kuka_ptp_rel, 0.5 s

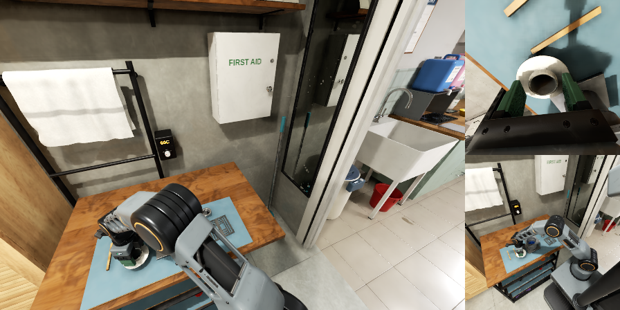R joints -33 42 89 0 48 149, 492 283 70, 0 1 -100, 89 -45 0, 62. Torso joints 530. Base. Camera 18 124 728, 73 -40 -55, -48 -88 0

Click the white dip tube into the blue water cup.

PTP_REL {A1 -0.03, A2 0.98, A3 -0.04, A4 -0.05, A5 -0.93, A6 0.06}
GRIP(21.9)
